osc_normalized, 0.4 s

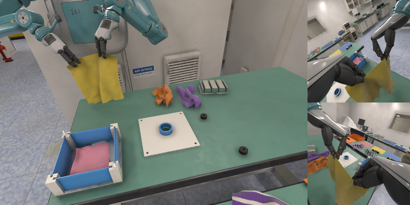R 365 -48 254, -16 41 -90, 94 35 0, 0, tips 12 42 125, 23 47 125, 3 51 126. L 366 66 272, -7 -24 -97, -95 30 0, 0, tips 13 -42 124, 25 -46 124, 2 -49 127. Base. Camera 1102 175 503, -81 10 -57, 18 98 -8

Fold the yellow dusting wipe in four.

[0.020, -0.041, 0.099, -0.234, -0.096, -0.038, 1.00, 0.000, 0.000, 0.000, 0.000, 0.000, 0.000, 0.000, 0.000, 0.000, 0.000, 0.000, 0.000, 0.000, 0.000, 0.000, 1.00, 0.000, 0.000, 0.000, 0.000, 0.000, 0.000, 0.000, 0.000, 0.000, 0.000, 0.000, 0.000]
